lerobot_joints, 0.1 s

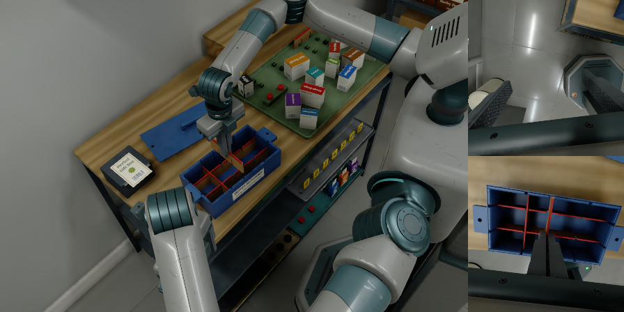R joints 101 9 -99 97 -80 82 106, 547 57 144, 0 0 -100, -34 -94 0, 2. L joints 118 82 -90 126 -70 109 -127, 391 449 271, 0 0 -100, 9 -100 0, 128. Torso joints 652. Base. Camera 116 669 1087, 34 -51 -79, -88 -47 -8
{"right_j1.pos": 101.5, "right_j2.pos": 9.2, "right_j3.pos": -98.9, "right_j4.pos": 97.3, "right_j5.pos": -79.7, "right_j6.pos": 81.7, "right_j7.pos": 106.1, "right_grip.pos": 1, "left_j1.pos": 117.9, "left_j2.pos": 81.8, "left_j3.pos": -90.5, "left_j4.pos": 126.2, "left_j5.pos": -70.2, "left_j6.pos": 109.2, "left_j7.pos": -127.4, "left_grip.pos": 100, "t1.pos": 652.2, "forward.pos": 0.0, "left.pos": 0.0, "turn_left.pos": 0.0}

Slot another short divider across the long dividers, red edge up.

{"right_j1.pos": 101.0, "right_j2.pos": 9.1, "right_j3.pos": -99.2, "right_j4.pos": 97.5, "right_j5.pos": -80.2, "right_j6.pos": 81.4, "right_j7.pos": 106.4, "right_grip.pos": 0, "left_j1.pos": 117.9, "left_j2.pos": 81.8, "left_j3.pos": -90.5, "left_j4.pos": 126.2, "left_j5.pos": -70.2, "left_j6.pos": 109.2, "left_j7.pos": -127.4, "left_grip.pos": 100, "t1.pos": 652.1, "forward.pos": 0.1, "left.pos": 0.1, "turn_left.pos": 0.0}
